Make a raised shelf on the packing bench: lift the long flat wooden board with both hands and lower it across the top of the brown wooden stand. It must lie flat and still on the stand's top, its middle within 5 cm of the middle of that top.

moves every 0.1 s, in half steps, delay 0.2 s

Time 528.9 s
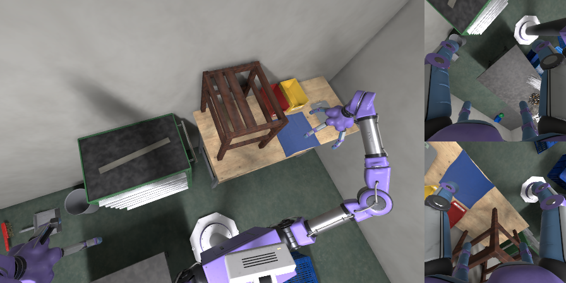C568 R670726359500600500408500462196t500390679i609500679m500609679r391500679 L395688220500600500592500538195t500610679i610500679m500390679r390500679

hold
R496496501501498504500 L500502500
R491492504504494507500 L498506499
R482484511507486513500 L495510495501502498500
R471478516511480518500 L492514494503502495500
R459472519515474525500 L490520494503502495500
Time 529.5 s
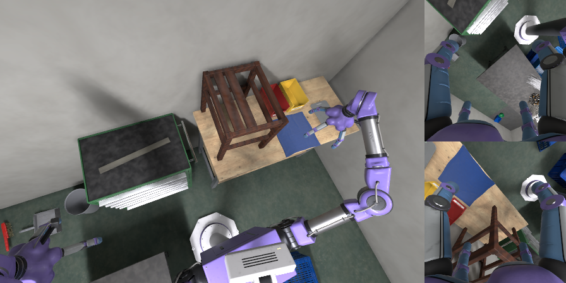C568 R668725360495600502410496457196t500390679i609500679m500609679r391500679 L395689220501600500593499538195t500610679i610500679m500390679r390500679

R450466523521470532500 L490526492502502493500
R445462527524466537500 L487530491504504493500
R440460530527462541500 L483534490506506492500
R438462531529462540500 L481540490508506492500
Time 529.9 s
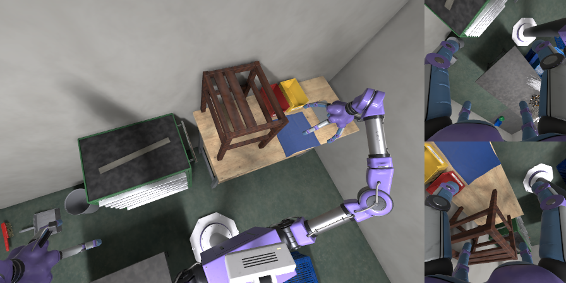C568 R657718366472595512424486437196t500390679i609500679m500609679r391500679 L393694218505600503593494536195t500610679i610500679m500390679r390500679

R440462530531466541500 L479546491508508492500
R439464528533468541500 L478550493510510491500
R443466529537468540500 L474554496514510492500
R445470529538472542500 L471556501515512494500
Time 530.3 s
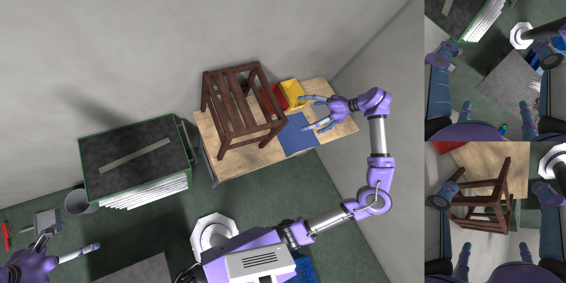C568 R643709372443580520448484416196t500390679i609500679m500609679r391500679 L389704217512599509595486529195t500610679i610500679m500390679r390500679

R449472526540474543500 L471558507517512494500
R453474525540478543500 L471556514517512494500
R454476522542482543500 L470554518517512496500
R456476520543488545500 L469552524518510497500
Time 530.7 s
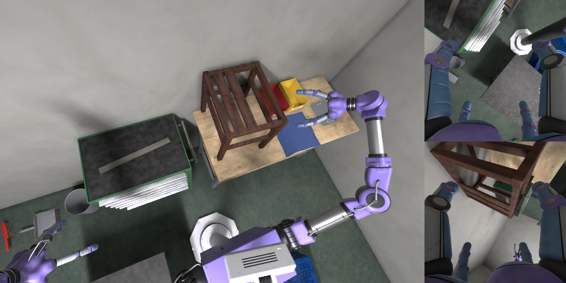C568 R631702378419553525469498405196t500390679i610500679m500609679r390500679 L383716219518596520596478519195t500610679i610500679m500390679r390500679

R459476517541492547500 L470550528518510497500
R459476517542496549500 L469548533518508497500
R456476515542500549500 L468546537518508497500
R455476511538504550500 L471542539518506497500
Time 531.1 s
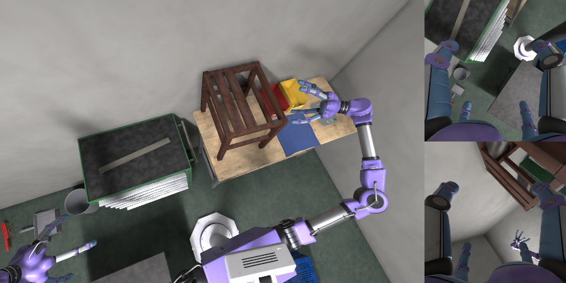C568 R621695382406516529474518405196t500390679i610500679m500609679r390500679 L376727225522592531596474508195t500610679i610500679m500390679r390500679

R455478510534510551500 L471542539518506499500
R455482510528512551500 L475538538516504500500
R454484506522514544500 L478532535514504498500
R455486503516516539500 L479526532512502499500
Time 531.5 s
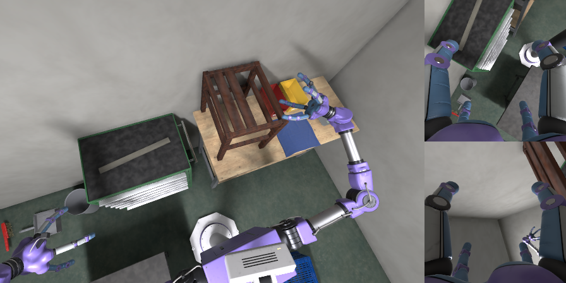C568 R612689385409475533460530413196t500390679i610500679m500610679r390500679 L370735234526587542596472500195t500610679i610500679m500390679r390500679

R452486500512516538500 L481526532512502499500
R449490501507514535500 L481524532512502499500
R448492499504514532500 L479524532511502501500
R448492499502516531500 L481522532511500501500
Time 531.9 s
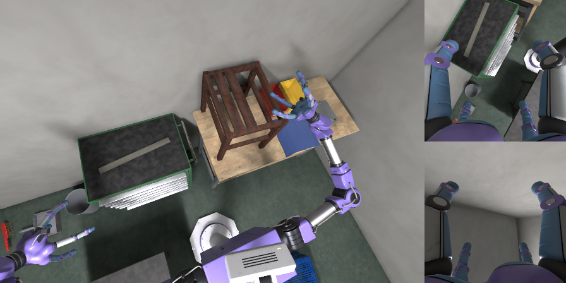C568 R603685385423450539444526422196t500390679i610500679m500610679r390500679 L366741241528583549595470496195t500610679i610500679m500390679r390500679

R446492499497516528500 L483524531510500499500
R445494502496514524500 L481524530510500499500
R447496503493512522500 L481522532510500499500
R452494506491514521500 L483520531510500499500
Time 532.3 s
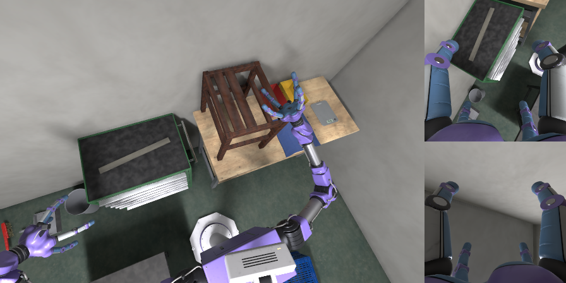C568 R592683386439436547431513428196t500390679i610500679m500610679r390500679 L363746247528579554595471493195t500610679i610500679m500390679r390500679

R451494509488514519500 L483522531510500499500
R449496511486512518500 L483520529510500499500
R448500513484512517500 L483520531510500499500
R446500516481512515500 L483520531508500500500
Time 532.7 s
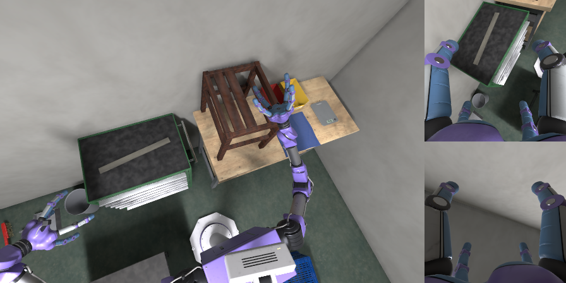C568 R583682388453433558424497435196t500390679i610500679m500610679r391500679 L360750254529575560595471491195t500610679i610500679m500390679r390500679

R447502518479514514500 L483522531509500502500
R441506521475512508500 L485520531509500502500
R434510523474510505500 L485520531508498500500
R430514524472510503500 L485520531510498499500
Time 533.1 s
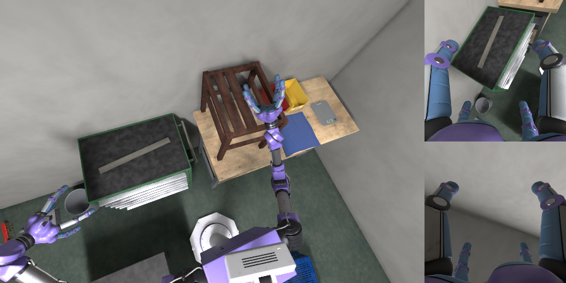C568 R571683393465439571419480444196t500390679i610500679m500610679r390500679 L357755260529571564595472488195t500610679i610500679m500390679r390500679

R422518524471510499500 L482524534511498501500
R408522526467510492500 L479528538511498501500
R393528526466506482500 L479530547513498501500
R384532522468504473500 L478534549513498501500
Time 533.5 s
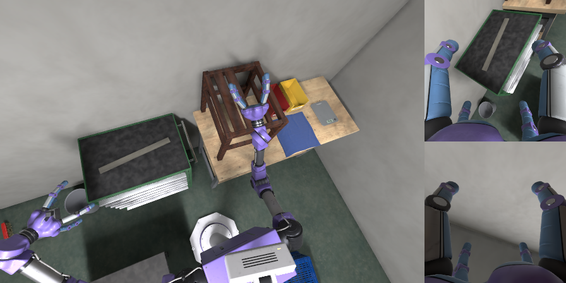C568 R555687399471456585415471456196t500390679i610500679m500610679r390500679 L353760268528566569595472488195t500610679i610500679m500390679r390500679

R381536518471500466500 L478532549513496501500
R379540519475498459500 L476534552513496501500
R382542516479494452500 L479534553513496501500
R384546513482490447500 L479534553513494503500
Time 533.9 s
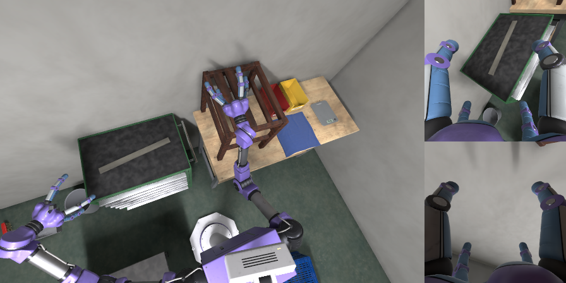C568 R529696403465482592409484462196t500390679i610500679m500610679r390500679 L349767279527560575595473487195t500610679i610500679m500390679r390500679

R388552514486488444500 L480534551513494503500
R394556515491486442500 L480534551511494501500
R403562517493482442500 L480534553511492501500
R409570517495480441500 L480534553509492504500
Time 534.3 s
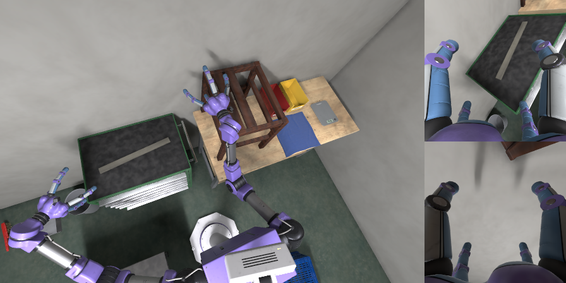C568 R504707406456508589412517455196t500390679i610500679m500610679r390500679 L344774290524553581596475487195t500610679i610500679m500390679r390500679

R415578516496476443500 L480534553509492504500
R419588515498474445500 L480534553509490502500
R425596515499472449500 L482534552507490502500
R429602512500470452500 L482534552507490502500
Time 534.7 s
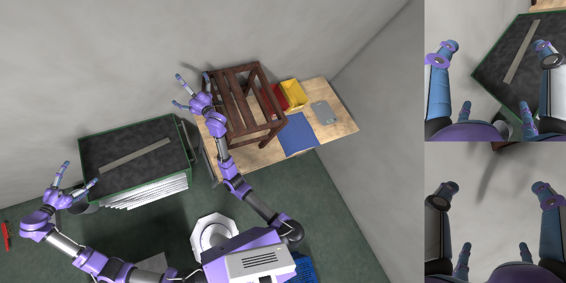C568 R485724409451531581435549442196t500390679i610500679m500610679r390500679 L340781302519548586597477491195t500610679i610500679m500390679r390500679

R434610509499468457500 L483534554507490502500
R439614505499468463500 L482534552505490505500
R445616502500468469500 L484532550505488505500
R450620498499468473500 L487530547503488503500
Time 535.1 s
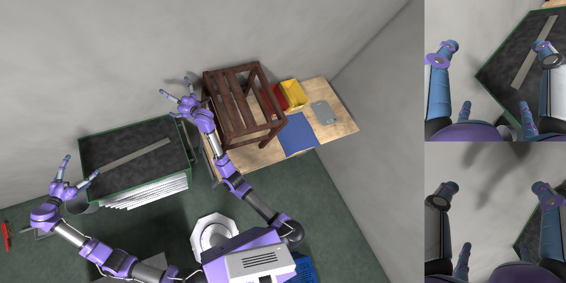C568 R470747410446548570469565431196t500390679i610500679m500610679r390500679 L337788313513545589598479496195t500610679i610500679m500390679r390500679

R455622495500468477500 L488526542503490503500
R461622493501468481500 L489524538503490503500
R465624491501470487500 L490522534501490504500
R473620490500472492500 L493518529500492502500
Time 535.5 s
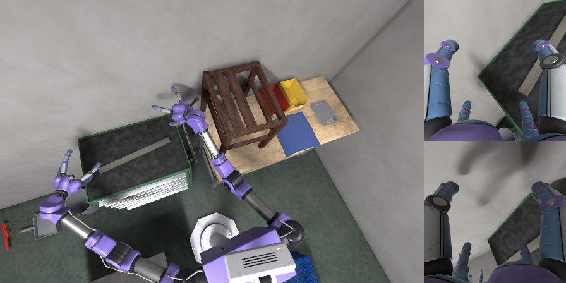C568 R459773407441558557499569428196t500390679i610500679m500610679r390500679 L334794322506542590598481503195t500610679i610500679m500390679r390500679

R479610491500476494500 L494514524500494502500
R486594493501480498500 L494514518500494502500
R492576492502484500500 L496510516
R497552495502490501500 L497508513500496502500
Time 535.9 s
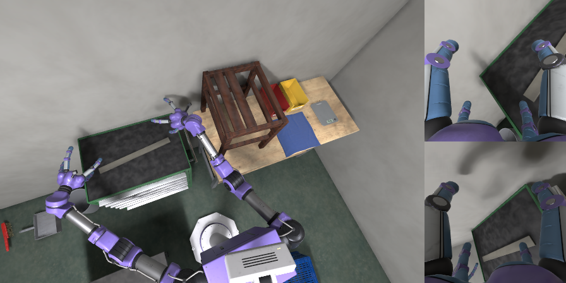C568 R453796404435561546516569430196t500390679i610500679m500610679r390500679 L332798328501542591598483507195t500610679i610500679m500390679r390500679

R497532497500494502500
hold
L500500500
hold
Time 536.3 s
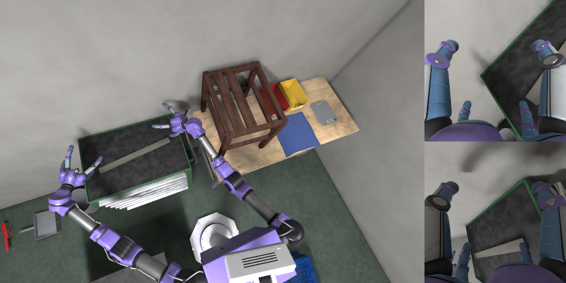C568 R452803403433561542520570431196t500390679i610500679m500610679r390500679 L332799329499542591598484509195t500610679i610500679m500390679r390500679

hold
R500502500 L500502500
R500506500500498500500 L500506498
R500512498 L501510498
R499512496500498498500 L501512496
R499512496500498498500 L501512496501500498500
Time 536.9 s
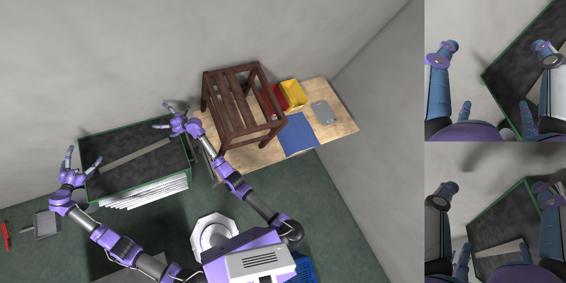C568 R452804403432561542520570431196t500390679i610500679m500610679r390500679 L332800329499542591598484509195t500610679i610500679m500390679r390500679

R500510498 L499512496
R500512498500498500500 L500512498
R500510498 L500510498500502500500
R500512498500498500500 L500510500
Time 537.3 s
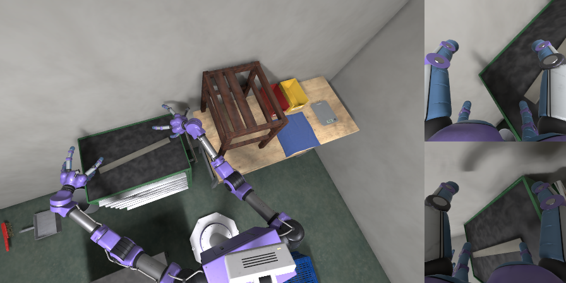C568 R451807402432561541522570432196t500390679i610500679m500610679r390500679 L332802329499542591598483509195t500610679i610500679m500390679r390500679

R500512498 L502510500
R500512498 L502512500
R500512500 L500512498
R500512500 L500512500
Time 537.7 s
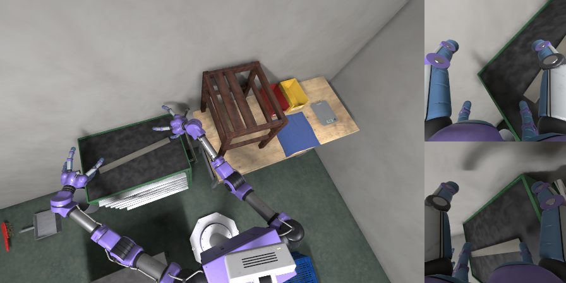C568 R451809402432561540522570432196t500390679i610500679m500610679r390500679 L332805328500542591598483508195t500610679i610500679m500390679r390500679

R500512500 L500512500
R500512500 L500512500
R500512500 L500512500
R500512500 L500512500
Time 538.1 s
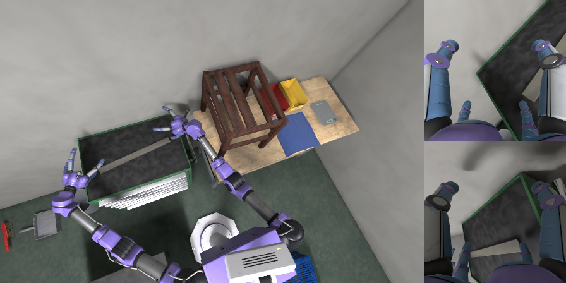C568 R451812402432561540522570432196t500390679i610500679m500610679r390500679 L332807328500542591598483508195t500610679i610500679m500390679r390500679

R500512500 L500512500
R500512500 L500512500
R500512500 L500512500
R500514500 L500514502
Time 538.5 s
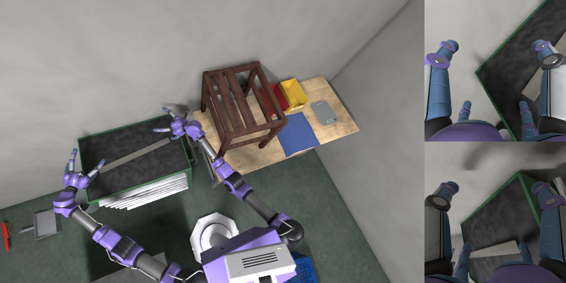C568 R451814402432561540522570432196t500390679i610500679m500609679r390500679 L332809328500541591598483508195t500610679i610500679m500390679r391500679

R498500500 L500500502r496499499
R498498500m502503499 L500496502r494499498
Lr494499498
Lr495499498
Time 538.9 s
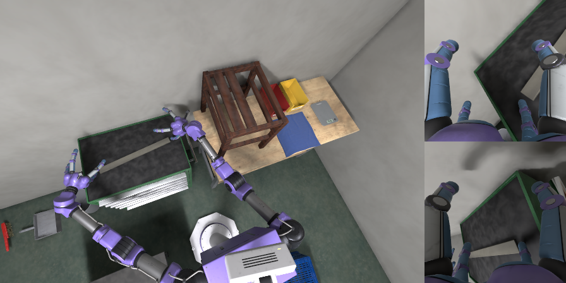C568 R451814402432562540523569431196t500390679i610500679m499608679r390500679 L332810328500542591598483508195t500610679i610500679m500390679r393500680

Lr495500498
hold
R498500500502498500500 L503502503r495500498
R496500499m500502499 L510502506r494500498
R493502498 L517502510
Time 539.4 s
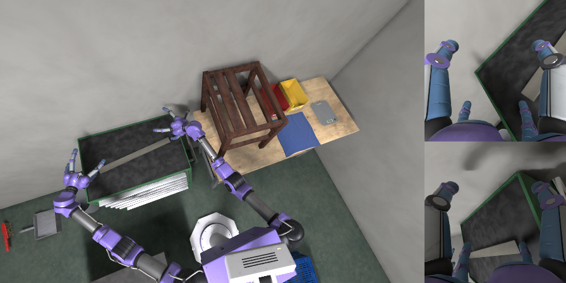C568 R451814402432561540522569432196t500390679i610500679m500609679r390500679 L332809328500542591598483508195t500610679i610500679m500390679r392500679

R490502494 L522504513r494500498
R490502494 L524504514r494501497
R490504494 L524506514
R491506496 L522508513
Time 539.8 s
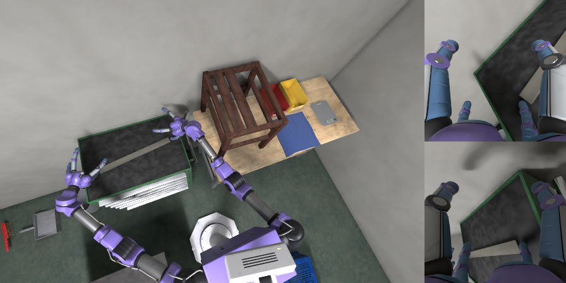C568 R450814401432561540523570432196t500390679i610500679m500609679r390500679 L336809330500542591598483508195t500610679i610500679m500390679r391499679

R491506496 L518508512r494504497
L513508511r494506498
Rm497504499 Lr493506498
Lr493507498
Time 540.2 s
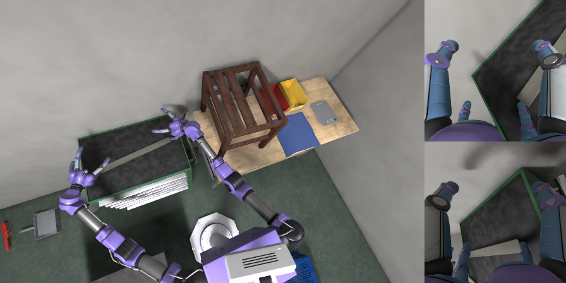C568 R449814400432562539524569432196t500390679i610500679m502608679r390500679 L339809331499543590599485508195t500610679i610500679m500390679r391493678

Rm496505499 Lr493508498
Lr492509497
Rm495505499 Lr492510497
R494502500m495505498 L506502507506498492500
R494496500m495506498 L504498507r492511497
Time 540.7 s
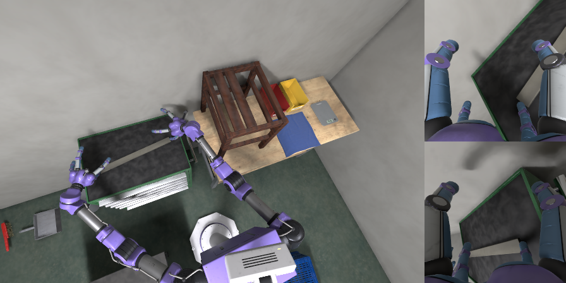C568 R449814400432562539525569432196t500390679i610500679m502608680r390500679 L339809331499544590599485508195t500610679i610500679m500390679r391493679

R493486498m495506497 L501488504508498490500r492512497
R493474496499502504500m494504498 L500476502508498490500r493513498
R493456496497500505500 L498458499508496490500r498513499
R490438494m492498501 L496440499509496487500r503513501
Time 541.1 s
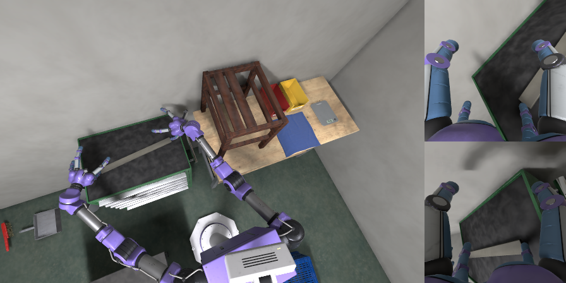C568 R449812400433562539525570433196t500390679i610500679m503615677r390500679 L338807331500542591598483508195t500610679i610500679m500390679r381497675

R492418494m491496501 L494422500509496485500r507512503
R490406492495502503500m490495502 L492408500509496485500r509511504
R492394492495502505500m489494502 L494396501509498485500r511511504
R496390491495502505500m488495502 L497392503509498485500r511510504
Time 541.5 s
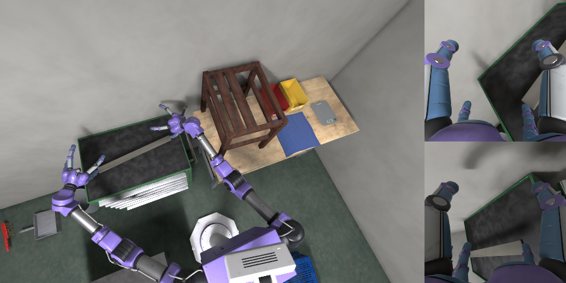C568 R449797400432563538527569433196t500390679i610500679m504614677r390500679 L336792330500539592597477509195t500610679i610500679m500390679r382500676

R498390492m487495502 L500392506509498485500r511510503
R500390494496504507500m486495501 L504392507509498485500r510510503
R505390495494504508500m486495501 L507392511509498485500
R508390498m485495501 L512394513509498485500r506511502
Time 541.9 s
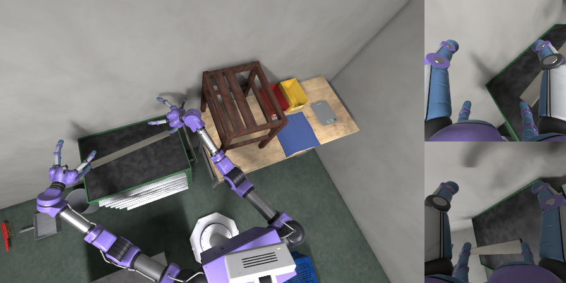C568 R450775399432563537527569433196t500390679i610500679m504611678r390500679 L335770330503536593596472508195t500610679i610500679m500390679r390500679

R515390500494506510500m485496501 L517394518509500485500
R519394503m484496501 L522396523r503512501
R529398509495508512500 L532398529507500488500r502512500
R536400513495508512500m484497501 L540404533507502488500r501512500
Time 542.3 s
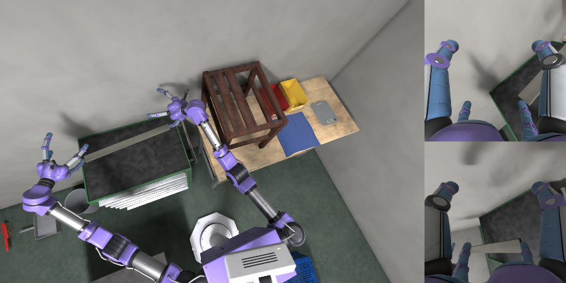C568 R455753400432563537526568432196t500390679i610500679m502610679r390500679 L337749332505533594594468507195t500610679i610500679m500390679r394499680

R544408518495508512500 L549410539507502488500r500513499
R551414520495510512500m484496501 L555414544505502488500r499513499
R558422524495512512500 L564420548505504488500r498514499
R563426529495512514500m484496500 L569426552506504490500
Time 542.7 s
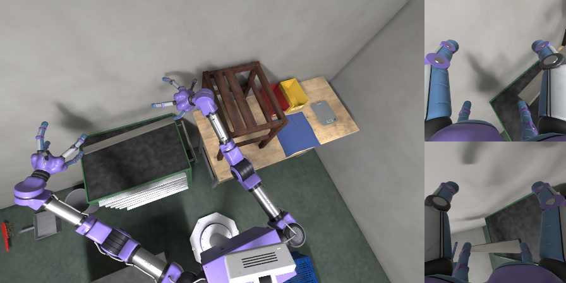C568 R466734404431561538523568431196t500390679i610500679m501610679r390500679 L345730338508531595594465504195t500610679i610500679m500390679r393498680

R568434532495510514500m484496500 L574434555506504490500r499514499
R573442533495512514500 L579438558506504490500r500515499
R574446532495512514500m484497500 L583444557504504491500
R577452534495512514500m484498500 L585450559504506491500
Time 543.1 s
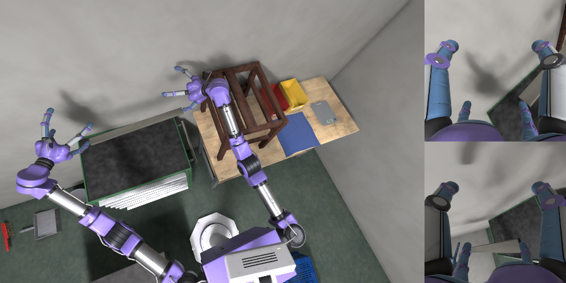C568 R482721411431559541517569429196t500390679i610500679m500608679r390500679 L358717348512531594594465500195t500610679i610500679m500390679r390498679

R580456537496514516500 L588456560506506490500r502515500
R580460537496514516500 L590460561506506490500
R582464537495514514500m485499499 L592462561504504491500r503516501
R584468536497514513500 L594464560504504491500r504516501
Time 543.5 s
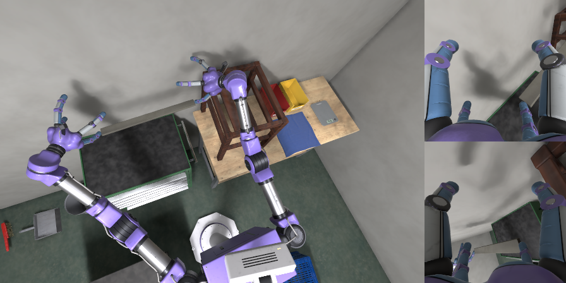C568 R501712419430556544510569428196t500390679i610500679m500608680r390500679 L375708358517531594594465495195t500610679i610500679m500390679r388499678

R585472534497514513500m485501499 L594470560504506491500r505516501
R586474536495514514500 L594474560503506489500r506516501
R586476536495516514500m485502499 L596476560503506489500
R587480533497516513500m485502498 L599478557503506489500r505516501
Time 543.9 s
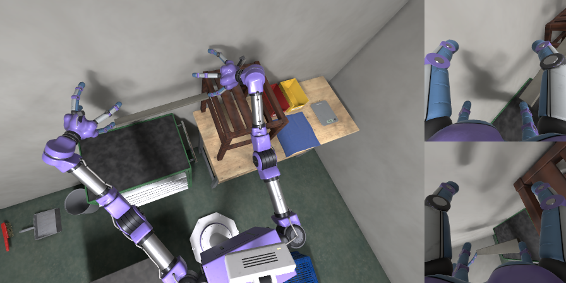C568 R522707427431554548504569428196t500390679i610500679m500608680r390500679 L392702370521531593593465490195t500610679i610500679m500390679r389499678

R587484531497516513500 L599482557503506489500r505516501
R589486531495516512500 L601486557503506489500
R590488528495518512500m485503498 L603488554503506489500
R589490527497518511500m485504498 L602490552503506489500r506516501
